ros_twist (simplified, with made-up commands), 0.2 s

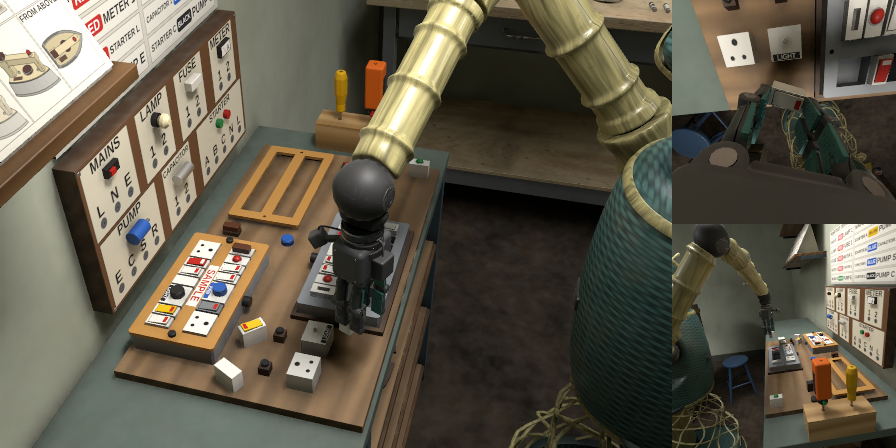R 539 200 138, 0 1 -100, -38 -93 -1, 43. Camera 329 1011 965, 23 -75 -62, -96 -29 -1

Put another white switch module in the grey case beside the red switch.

twist: {linear: {x: 0.017, y: -0.136, z: 0.005}, angular: {x: 0.02, y: 0.00, z: 1.37}}
gripper: {position: 0.030}
